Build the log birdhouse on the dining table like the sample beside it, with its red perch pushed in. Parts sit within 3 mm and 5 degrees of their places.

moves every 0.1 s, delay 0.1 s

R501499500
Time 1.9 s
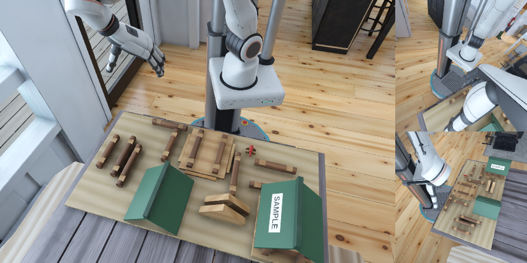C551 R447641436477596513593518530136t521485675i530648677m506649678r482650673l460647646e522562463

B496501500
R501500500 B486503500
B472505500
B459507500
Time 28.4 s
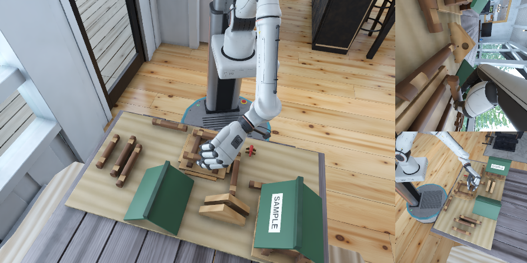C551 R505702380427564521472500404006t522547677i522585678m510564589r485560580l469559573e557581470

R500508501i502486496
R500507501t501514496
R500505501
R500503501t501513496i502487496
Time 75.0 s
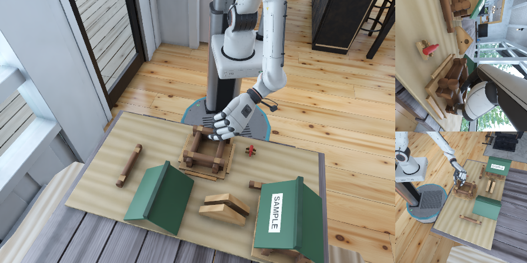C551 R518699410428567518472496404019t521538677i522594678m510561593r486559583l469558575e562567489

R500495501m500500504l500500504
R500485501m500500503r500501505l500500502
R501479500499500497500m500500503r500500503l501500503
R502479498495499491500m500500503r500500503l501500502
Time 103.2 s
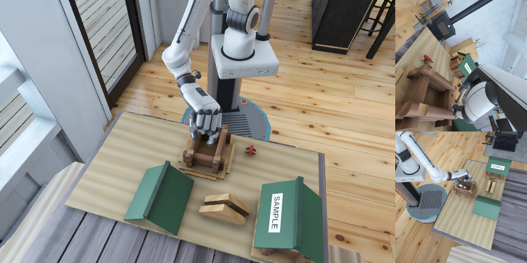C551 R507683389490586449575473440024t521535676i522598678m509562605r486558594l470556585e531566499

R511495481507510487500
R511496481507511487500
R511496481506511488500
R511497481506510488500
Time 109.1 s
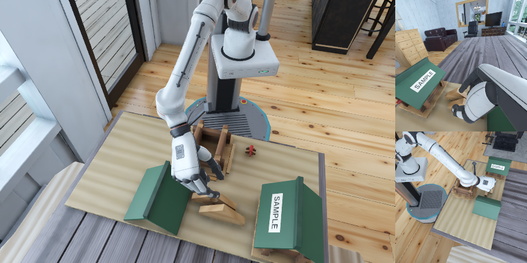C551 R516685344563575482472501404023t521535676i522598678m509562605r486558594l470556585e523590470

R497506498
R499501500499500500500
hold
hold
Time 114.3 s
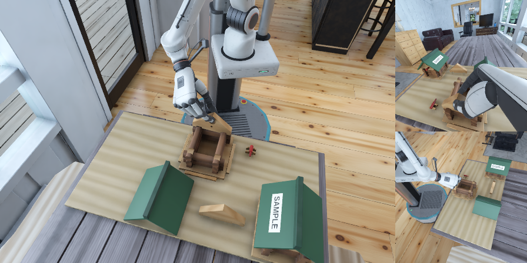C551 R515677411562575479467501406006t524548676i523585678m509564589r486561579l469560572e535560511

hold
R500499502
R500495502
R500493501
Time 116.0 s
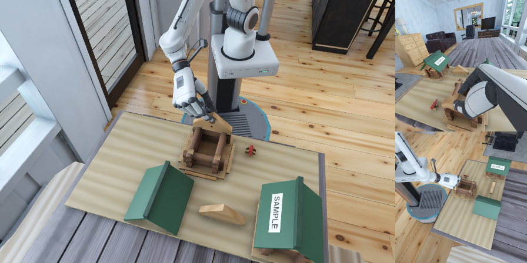C551 R515676412563574478469498405006t523548676i523585678m509564589r486561579l469560572e533561511

R501502500t500516495
hold
hold
hold
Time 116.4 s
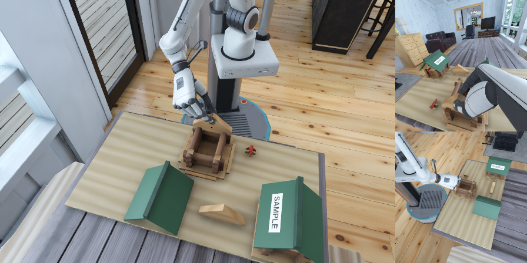C551 R515678412563574477469498405006t523547676i523585678m509564589r486561579l469560572e533561510

R500500501t500508498i501491497
R500500501499499499500t501500500i500499500
R500499501499499500500t500499500i500501500
R500499500500500501500t500499500i500502500
Rt500498500i500502500
R501499500t500498500i500502500
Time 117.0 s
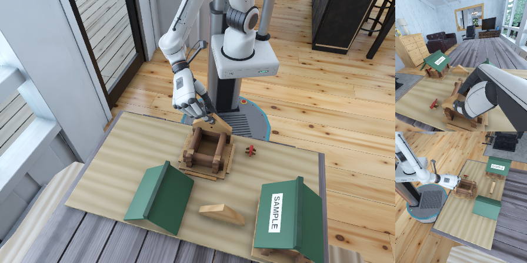C551 R515677412563574477470497405009t523545676i523587678m509564589r486561579l469560572e533561510

Rt499491500i499508500m500498506r500498505l501498504
Rt499491500i499509500m500499506l500498504
R500498501t499493500i499508500m499498511r500496506l501497508
R500490501m499500506r500498507l500499505
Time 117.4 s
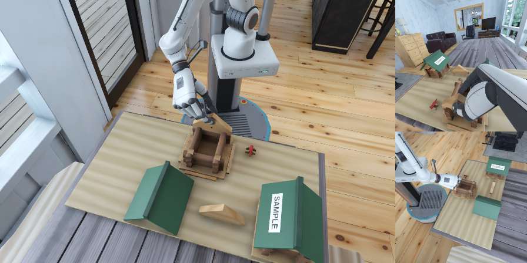C551 R515677411563574477469497405019t522538677i522594678m510563593r486559583l469558575e533561510

R501480500m499501505r500499506l500500504
R502478485m500500503r500501505l501500502
R504482466501500500500m500500503r500500503l501500502
R504490451m500500503r500500503l501500502
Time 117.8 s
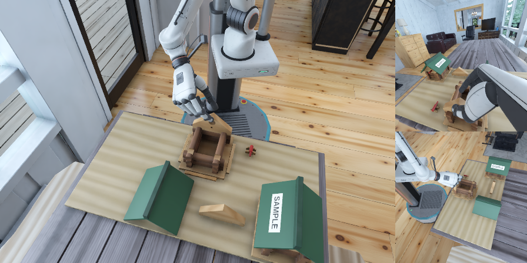C551 R515671409563574477469497405024t522535677i522599678m509562601r486557591l469557581e536560512

R505496447m500500503l500500502
R505501446500500500500m500500503
R505503446l501499501
R504505446l501499501
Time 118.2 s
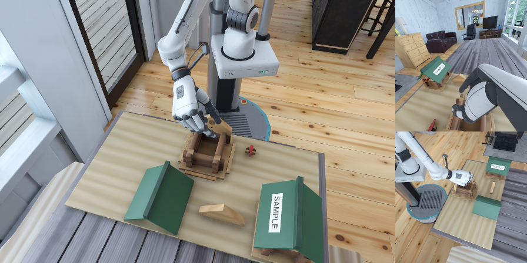C551 R516669387564574480471499404024t522535677i522599678m509562604r486557593l469557583e532565501

R504506448500501500500
R504507449
R504508452499501501500
R504509455
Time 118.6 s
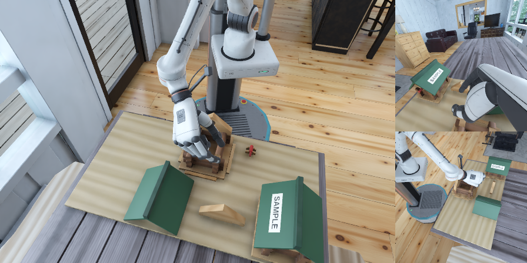C551 R517672364564574481471501404024t522535677i522599678m509562605r486557594l470556584e528574486

R504510458
R503512460499501500500
R503513463
R503516464
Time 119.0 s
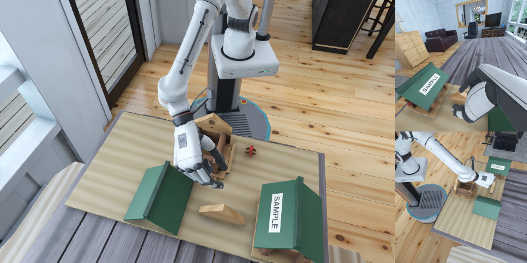C551 R518676345564575482472501404024t522535677i522599678m509562605r486557594l470556584e525586473

R503519466
R502520475
R501518486499501501500
R500512494
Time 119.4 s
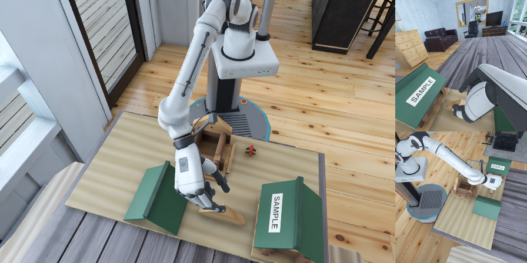C551 R519684331564575482472501404024t522535677i522599678m509562605r486557594l470556584e524599463

hold
hold
hold
R501507501500500499500
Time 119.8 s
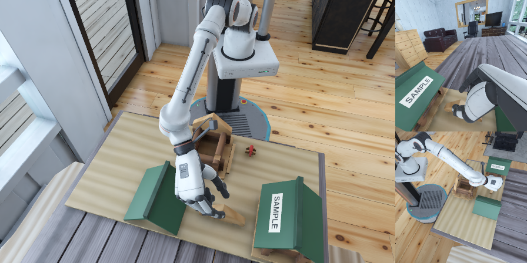C551 R519687330563575481471500404024t522535677i522599678m509562605r486557594l470556584e524601461

R501515501
R501520502
R500518501t500502500i500496500
R500519501i500496499
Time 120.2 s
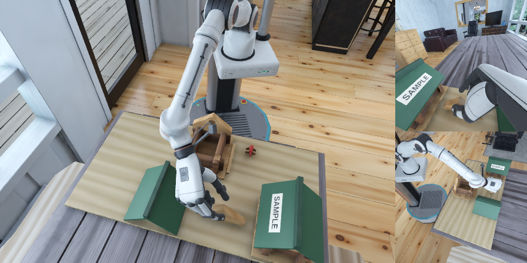C551 R519693330564574481471501404024t522535677i522599678m509562605r486557594l470556584e523604460

R500518501t500508499i500491498m500500497r500501497l500500498
R501512501t499504500i499495500m500500501r500500501l500500501
R501506501t500508500i500492501r500500501
R501501501t500500501i500501500m500500502l501500501
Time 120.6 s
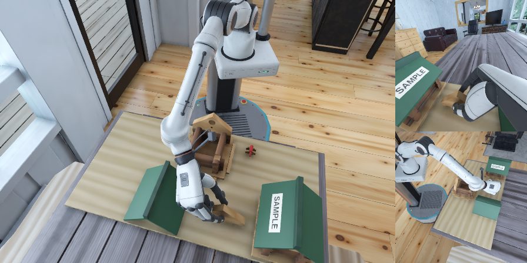C551 R519701330564574481472501404014t521541676i522592677m509562603r486557592l470556583e522608458

Rt501510498i501491497m500500498r500500497l501500498
R500499501t500502500i500496500m500501500r500500499l501500500
Rt500503500i500499501m500500501r500500501l500500501
Rt500503499i500500499m500500501r500500501l500500501
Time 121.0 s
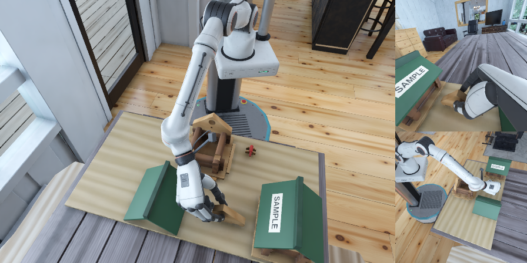C551 R519701330564574481471501404007t522546676i522586677m509562604r486557592l470556583e522608458

Rt501511497i501492497m500500496r500501496l500500497
R501497501t501517494i502485494m500499495r500500496
R501487502m500500495r500500496l501501496
R500475504t502516495i503484495m500500495r500500496l501501496
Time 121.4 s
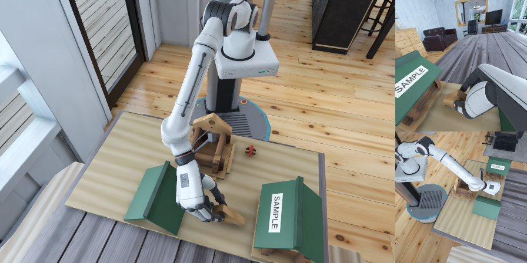C551 R519701330564574481471501404005t522548676i522586677m509562602r486558590l470556582e522608458

R496463512r500500496
R493458522500500500500m500500496r500501496l501501497
R491460532m500500496r500501496l500501497
R489467540
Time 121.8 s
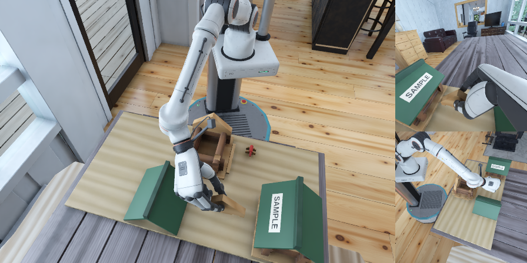C551 R518688334564574480471500404005t522548675i523586677m509562597r486557586l470557578e523598464

R488476544m500500496r499501496l500501497
R486480547m500500496l500501497
R486485549501499500500
R486490552m500501497r500502498l500501498
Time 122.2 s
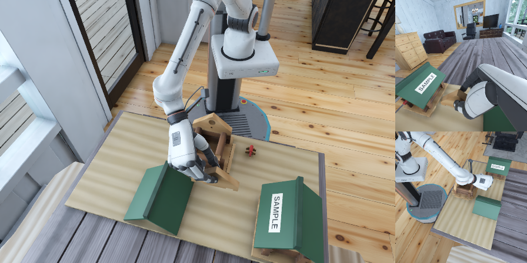C551 R513676352564574480470500405005t522548675i523586677m509562592r486559581l469558574e524582477

R486495553
R486500551
R489506537
R494510523
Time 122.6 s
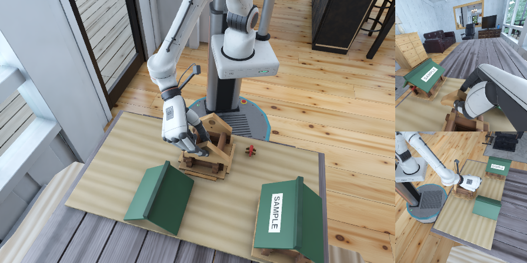C551 R507674374563575479469499405005t522548675i523586677m510563589r486560580l469559572e525573490

R498507511
hold
hold
hold
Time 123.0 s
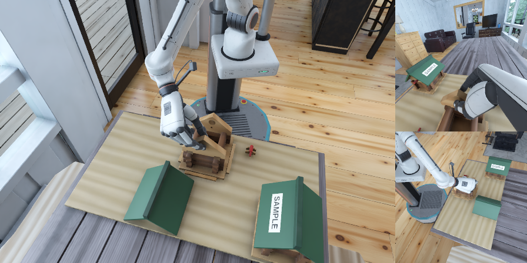C551 R506676380564574480470500405005t522548675i523586677m510563589r486560579l469559572e524572492

R501504501501501501500
R501507502501503501500
R501507502
R500505502
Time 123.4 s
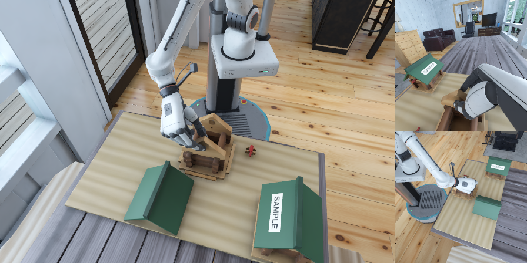C551 R506678380563575480469501405005t522548675i523586677m510563589r486560579l469559572e524572492

R500504502
R500503501
R500503501
R501504501
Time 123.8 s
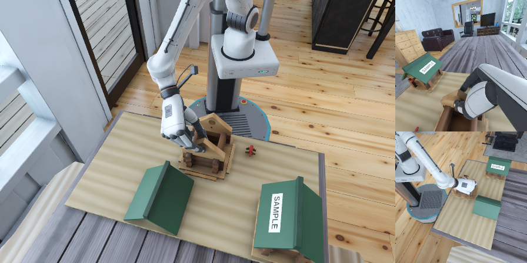C551 R506681380563575480468501405005t522548675i523586677m510563589r486560579l469559572e523573491

R501504501
R501503501
hold
hold
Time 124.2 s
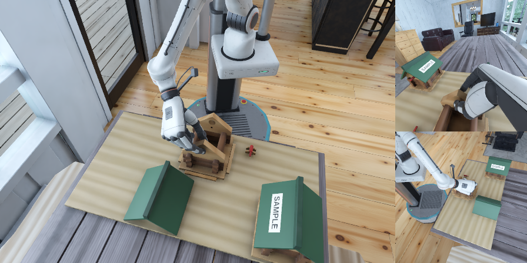C551 R506683380563575480468501405005t522548675i523586677m510563589r486560579l469559572e523573490

R500500501t503516496i502485495m500501500r499501500
Rt502508499i500495499m500500501
Rt500485504i498520504m500500503r500500502l500500501
Rt499460504i498539504m499500506l501499502
Rt498449501i498552500m499497511r500497509l501497507
Rt500452496i501541496m499499512r500497512l502495507
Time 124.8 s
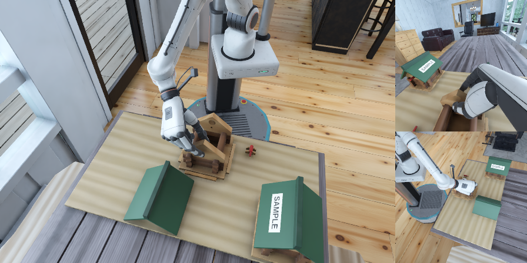C551 R506683380563575480468501405031t522532680i521606681m509564592r486560581l469559573e523573490

Ri501523495m500499510l501498508
Rr500499506l501500505
Rt500496499r500500502l500501504
hold
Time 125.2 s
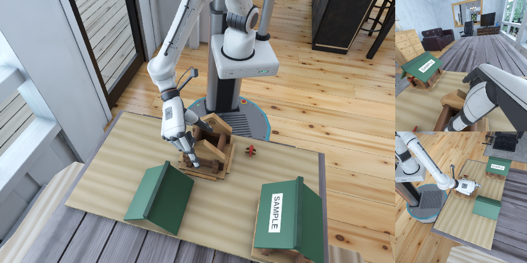C551 R506683380563575480468501405096t522486676i522645677m509562605r486557593l470555582e523573490

hold
R501490501500502500500t500503501i500497501
R502481502501506500500t500508502i500492501
R506475504502511500500t500513501i500489500
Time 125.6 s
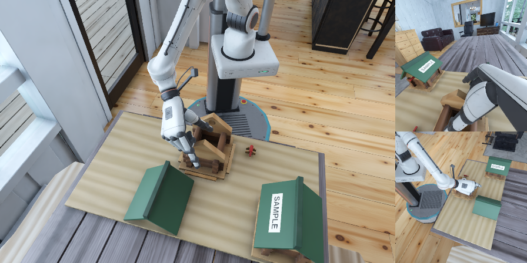C551 R506682380563575479467501406097t522484675i521644678m509562606r486557594l470556584e523573491

R510476506502516500500t500512500i500490499
R513480507502517501500t500510499i500491499
R516485507502517501500t500511500i500488500
R517488507502516501500t500514500i500486500
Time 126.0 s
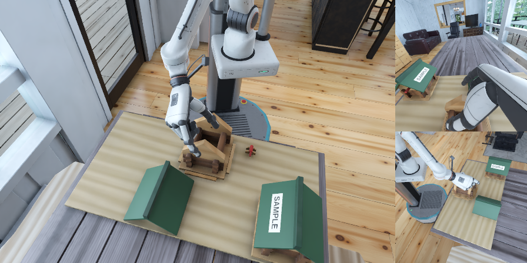C551 R509672382557576468448504415075t522500676i522630678m509562606r486557594l470556584e534564501

R518491508502515501500t500513500i500487500
R519494508502514502500t500511500i500487491
R519496507502513502500t500509497i501488484
R520497507502513502500t500510491i502489481
